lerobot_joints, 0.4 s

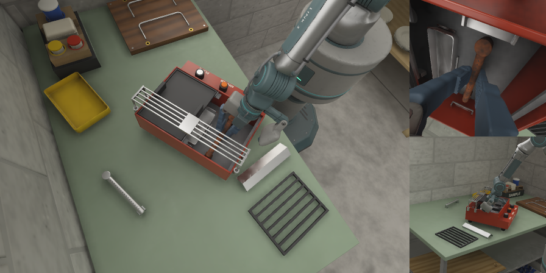R joints -16 39 114 -36 13 20, 585 127 58, 32 -4 -95, -47 86 -20, 14. Torso joints 79. Base. Camera 830 322 714, -25 -30 -92, -87 49 7
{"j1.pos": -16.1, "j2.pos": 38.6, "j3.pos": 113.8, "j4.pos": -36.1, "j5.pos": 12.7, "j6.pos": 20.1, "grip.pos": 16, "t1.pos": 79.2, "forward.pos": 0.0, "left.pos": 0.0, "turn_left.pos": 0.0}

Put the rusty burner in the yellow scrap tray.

{"j1.pos": -16.2, "j2.pos": 37.6, "j3.pos": 114.0, "j4.pos": -34.7, "j5.pos": 13.5, "j6.pos": 18.8, "grip.pos": 0, "t1.pos": 79.2, "forward.pos": 0.0, "left.pos": 0.0, "turn_left.pos": 0.0}
